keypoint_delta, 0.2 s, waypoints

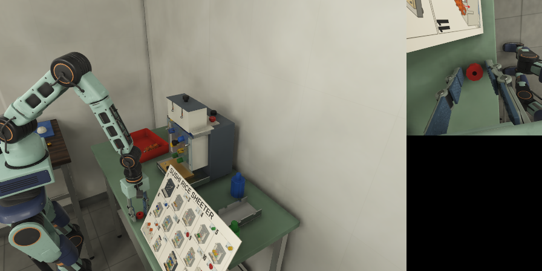R -266 813 818, 0 100 1, -76 0 -65, 46. Base. Camera 841, 0 48 88, 100 0 0

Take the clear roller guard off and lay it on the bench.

R497461521523493494529503502 B500501500
